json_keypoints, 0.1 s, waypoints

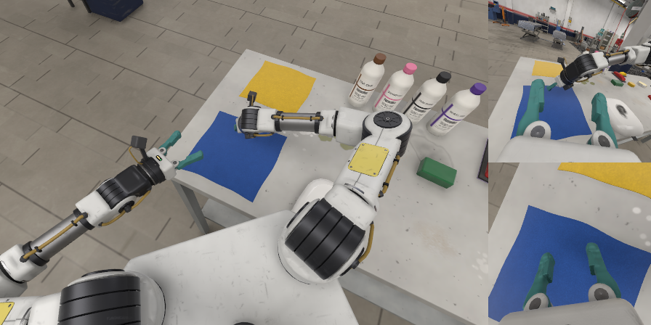R 520 -196 62, 54 -8 -84, -13 -99 1, 49. L 381 4 237, 46 -89 -7, -89 -46 2, 72. Camera 6 -20 771, 47 -15 -87, -31 -95 0
{"right": {"points": [455.0, -186.2, 162.3, 524.6, -161.5, 61.6, 515.3, -229.9, 62.1]}, "left": {"points": [325.9, 110.1, 245.1, 340.4, -17.4, 237.7, 421.9, 25.2, 235.4]}}

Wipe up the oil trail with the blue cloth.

{"right": {"points": [463.5, -181.4, 124.3, 522.0, -152.4, 17.8, 515.3, -221.1, 17.8]}, "left": {"points": [324.7, 109.5, 245.3, 339.2, -18.0, 238.0, 420.7, 24.5, 235.9]}}
